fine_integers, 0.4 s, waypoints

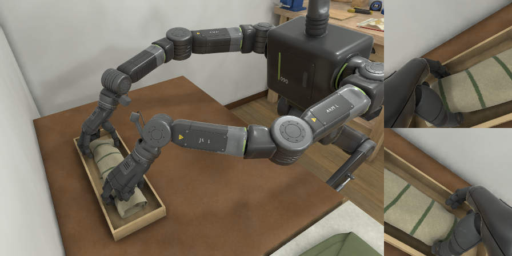R 753 -173 33, -1 14 -99, 100 9 0, 77, tips 15 1 124, 23 92 125, 6 93 125, -10 40 66, -21 39 59. L 747 35 29, 1 -14 -99, -100 -9 0, 69, tips 15 -5 125, 24 -89 125, 7 -88 125, -10 -40 66, -22 -39 60. Base. Camera 822 562 619, -38 -70 -60, -87 50 -3
75296,-17307,3346,-20505,-22346,-1460,7651,1485,82,12424,2335,9214,12518,644,9252,12525,-982,4046,6591,-2120,3894,5944,74674,3511,2901,22484,-20563,1555,6868,1521,-494,12453,2366,-8882,12504,676,-8843,12530,-987,-4001,6571,-2151,-3893,5973,0,0,0

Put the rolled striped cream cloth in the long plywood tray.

73124,-18116,9886,-20554,-22297,-1479,7674,1471,25,12439,2350,9269,12501,645,9218,12537,-983,4038,6522,-2094,3903,5965,73342,3970,9048,22433,-20613,1558,6866,1530,-491,12419,2380,-8930,12510,671,-8849,12525,-994,-4005,6547,-2097,-3903,5895,7,-18,0
